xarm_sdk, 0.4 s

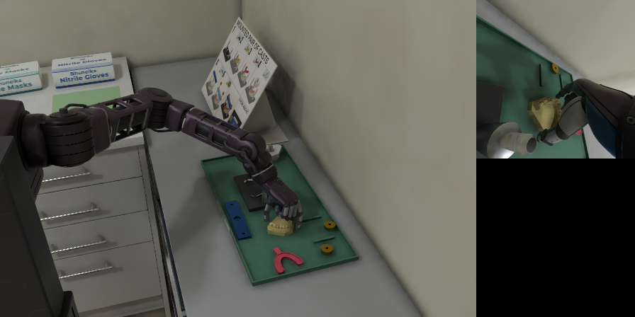R 142 -606 29, -23 13 -97, -49 -87 0, 46, tips 13 -1 104, 13 80 105, 5 37 62, -8 33 55, -18 32 50. Base. Camera -825 -430 903, 82 -6 -57, -9 -100 -3
arm.set_servo_cartesian([141.9, -605.7, 28.6, -179.9, 15.0, -29.0])
arm.set_gripper_position(489)
arm.move_thumb(12.9, -0.7, 104.2)
arm.move_index(13.2, 79.9, 105.0)
arm.move_middle(4.9, 36.5, 62.5)
arm.move_ring(-8.5, 33.5, 55.3)
arm.move_little(-17.8, 32.3, 49.8)
base.move(0.0, 0.0, 0.0)

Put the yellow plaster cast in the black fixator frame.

arm.set_servo_cartesian([142.0, -605.8, 18.9, -179.9, 15.0, -29.0])
arm.set_gripper_position(487)
arm.move_thumb(12.8, -1.2, 104.3)
arm.move_index(13.2, 80.1, 104.9)
arm.move_middle(5.6, 36.1, 62.3)
arm.move_ring(-8.5, 33.6, 55.1)
arm.move_little(-17.8, 32.6, 50.4)
base.move(0.0, -0.2, 0.0)
